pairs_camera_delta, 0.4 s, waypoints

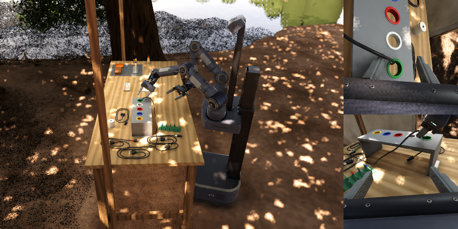R 0 -155 2316, -79 49 -36, -58 -45 68, 110. L -238 -148 2251, -50 84 -20, -80 -53 -27, 60. Base. Camera 1246, 4 -85 -53

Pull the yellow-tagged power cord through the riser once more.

R: position x=+0 y=+0 z=+0 | L: position x=+45 y=-96 z=+4 rotation rx=-0.2 ry=+0.4 rz=-0.4 grip=+50 | base forward=+0 left=+0 turn_left=+0.0
